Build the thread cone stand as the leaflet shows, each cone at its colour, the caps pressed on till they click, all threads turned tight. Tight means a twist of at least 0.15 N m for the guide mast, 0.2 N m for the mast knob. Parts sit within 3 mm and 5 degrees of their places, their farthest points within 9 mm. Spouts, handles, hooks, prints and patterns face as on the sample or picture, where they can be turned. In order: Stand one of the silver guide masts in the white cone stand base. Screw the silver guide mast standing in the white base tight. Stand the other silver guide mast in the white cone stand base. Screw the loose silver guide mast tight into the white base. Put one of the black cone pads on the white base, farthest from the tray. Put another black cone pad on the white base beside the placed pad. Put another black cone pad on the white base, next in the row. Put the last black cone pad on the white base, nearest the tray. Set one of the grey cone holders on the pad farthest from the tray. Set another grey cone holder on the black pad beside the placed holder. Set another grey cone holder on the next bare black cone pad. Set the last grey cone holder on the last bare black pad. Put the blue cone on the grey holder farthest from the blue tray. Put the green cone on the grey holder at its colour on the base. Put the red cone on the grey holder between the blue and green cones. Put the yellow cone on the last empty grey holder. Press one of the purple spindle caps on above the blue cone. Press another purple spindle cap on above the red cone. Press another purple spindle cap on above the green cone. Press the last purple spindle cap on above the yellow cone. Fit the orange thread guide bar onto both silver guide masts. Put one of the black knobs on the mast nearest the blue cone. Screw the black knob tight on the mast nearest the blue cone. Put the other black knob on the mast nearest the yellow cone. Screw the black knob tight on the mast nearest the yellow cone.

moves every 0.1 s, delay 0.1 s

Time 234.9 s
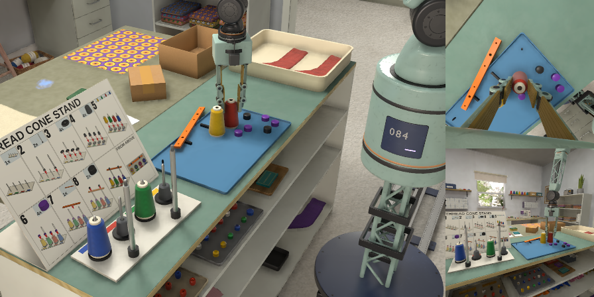C533 R509714647500600500599500513044e535515640

R501463500
R500455499
R497448494
R494446487500498499500
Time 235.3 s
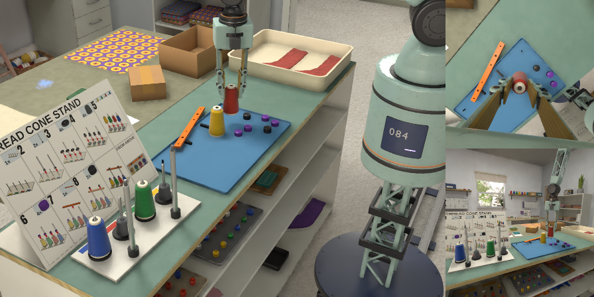C533 R509698646500600500599500513044e546504638

R487452475500495499500
R482462464500493499500
R477476455499492499500
R474487450499491500500
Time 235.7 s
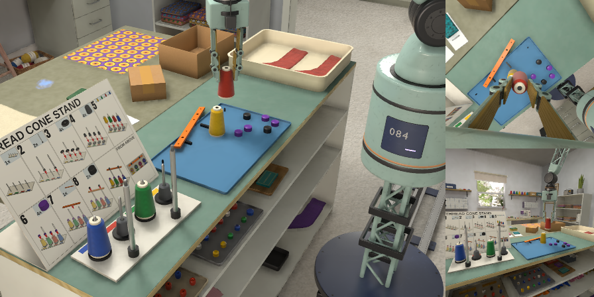C533 R503679635500600501598500520044e559492628

R472495447498491501500
R473498445498491501500
R474499446498491501500
R473499446498490501500
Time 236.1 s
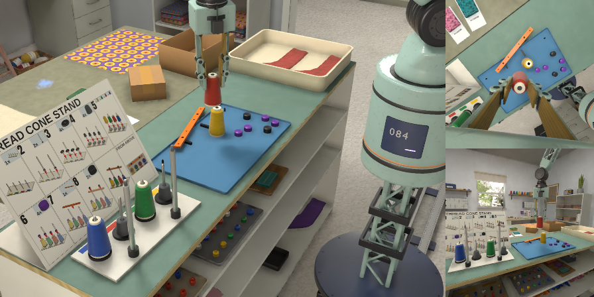C533 R492677614501600502595499532044e557493614

R473499446498490501500
R473500446498491501500
R473500445498491501500
R473499446498490501500
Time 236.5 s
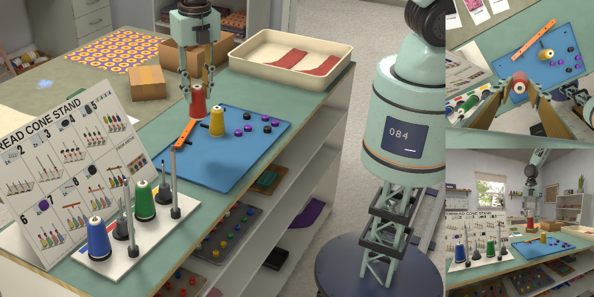C533 R481676592501600502589499545044e552497601

R473499446498490501500
R473499446498491501500
R473499446498491501500
R473500446498490501500
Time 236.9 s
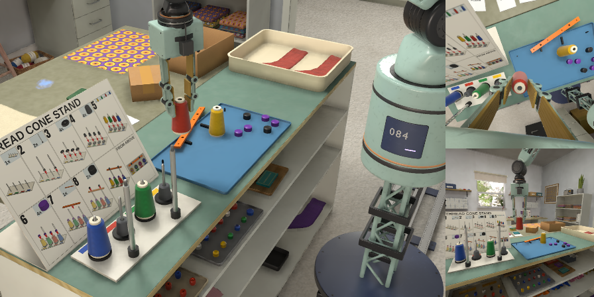C533 R470675570501600502582498557044e547502589

R473500446498490501500
R473500446498491501500
R473500446498491501500
R473500446498491502500
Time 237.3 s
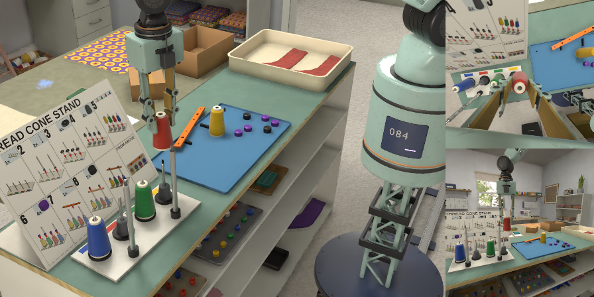C533 R459675548502600501574498567044e542510576

R473501446499490502500
R474501446499490502500
R473504446498491501500
R474505448498491501500
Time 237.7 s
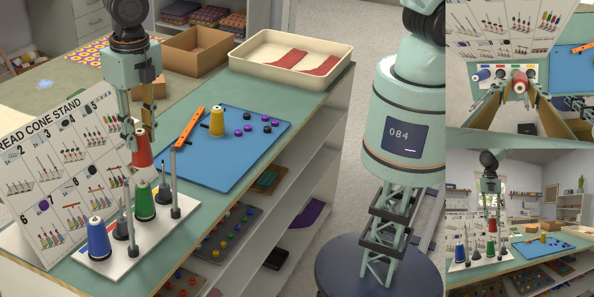C533 R448675526501600502564498577044e537520564

R476507453498492502500
R480508461498493502500
R486509473498495502500
R492509485
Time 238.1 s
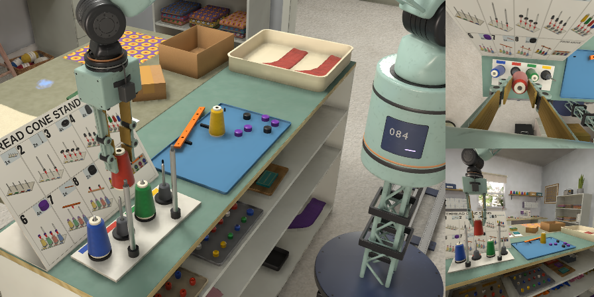C533 R439677508501600501555498583044e531533553

R497507493
hold
R500502500
R500500500500499500500
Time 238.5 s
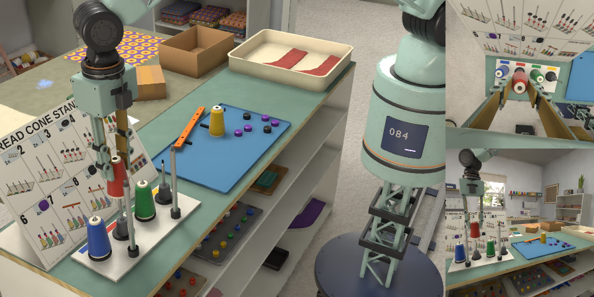C533 R438679505500600500554500584044e530537551

hold
hold
R500506500
R499513500
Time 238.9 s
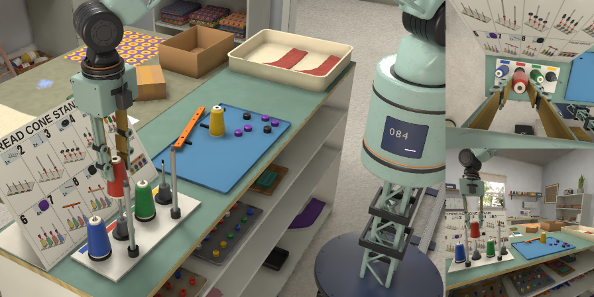C533 R438680505500600500554500584044e530537551

R499523500
R500530500
R500538500
R500543500
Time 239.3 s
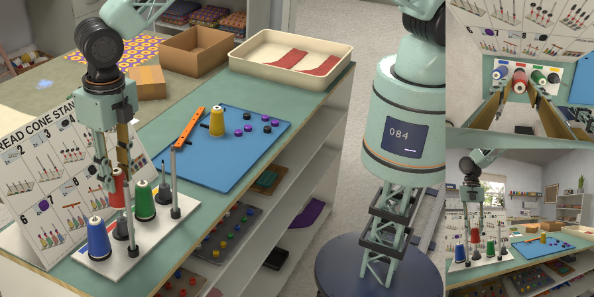C533 R438690505501600500554499584044e527541550

R500537500
R501529500
R501518501
R500514500
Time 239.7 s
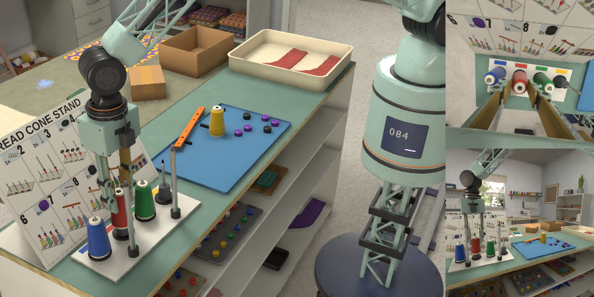C533 R438705505501600500554499584044e523550548

R500510500
R500507500
R500506500
R500506500
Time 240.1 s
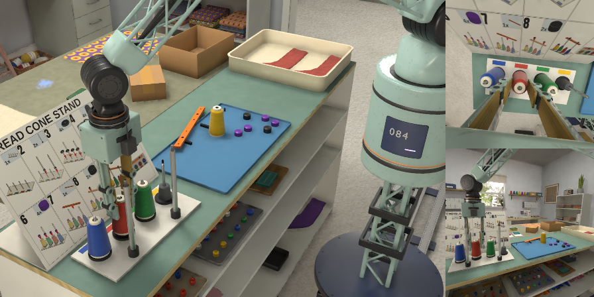C533 R438709505500600500554500584044e522552547

R500505500
R500503500
R500501500
hold
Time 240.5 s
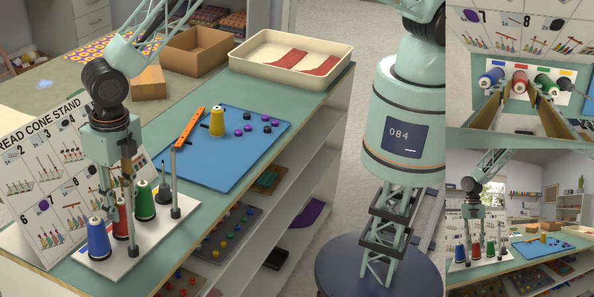C533 R438711505500600500554500584044e521554547

hold
hold
R500500500500500500514
hold
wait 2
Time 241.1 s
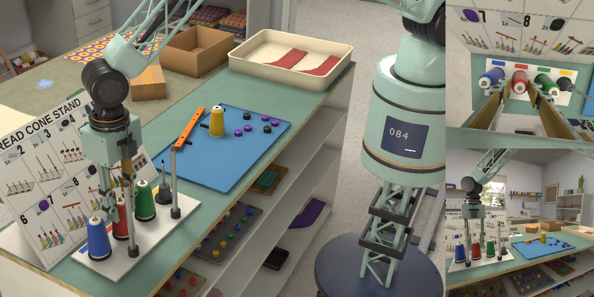C533 R438711505500600500554500584051e521554547

hold
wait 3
R500490500
R501478502
R503464506
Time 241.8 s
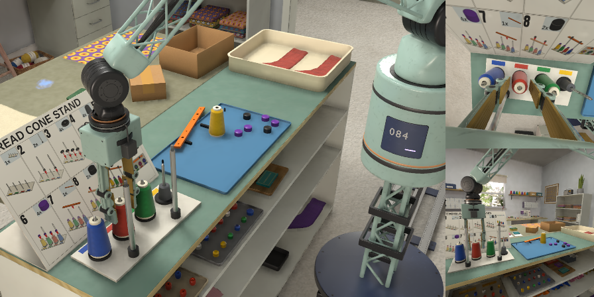C533 R438710505500600500554500584058e522553547

R505459512
R510460523
R516466535
R520478544
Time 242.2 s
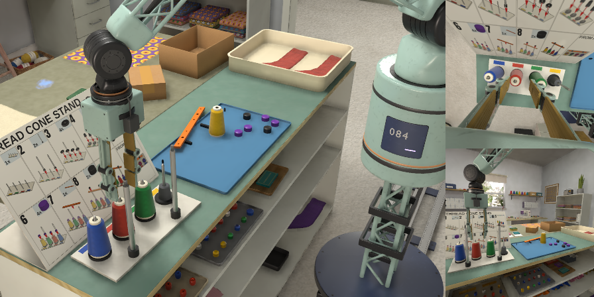C533 R440694510499600500554501584058e527540552

R523489549
R524499551
R524502552
R524503552
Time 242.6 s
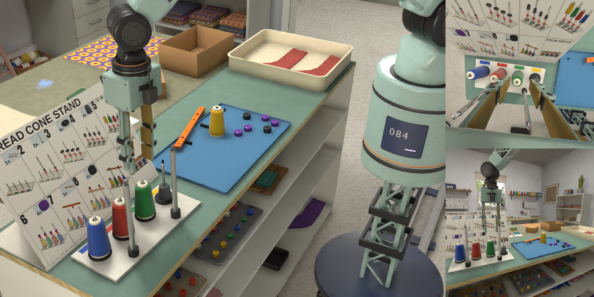C533 R449688530499600499554502584058e533526564

R524503552
R524503552
R524503552
R523503552
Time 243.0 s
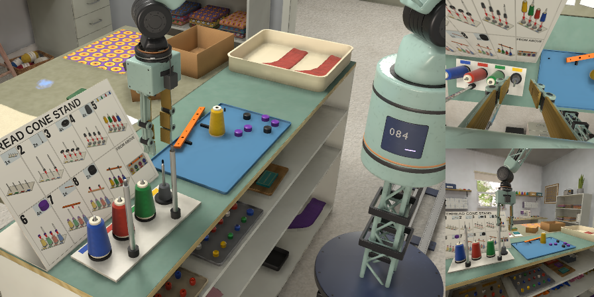C533 R459689551499600499554502584058e536517576

R524503552
R523503552
R524503551
R524504551
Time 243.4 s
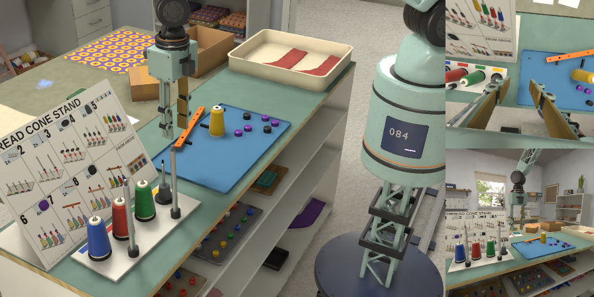C533 R468690570499600499554502584058e538511588

R524504551
R523504552
R523504552
R523504552
